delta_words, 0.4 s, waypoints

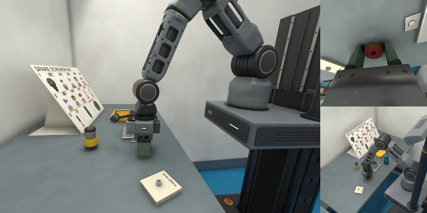R -40 243 437, 1 100 0, -3 0 100, 54. Base. Camera 259, 1 23 97, 100 -4 0

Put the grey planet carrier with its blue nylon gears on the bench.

R left 10 up 60 away 20 tipaway 0 close 16 B501500500
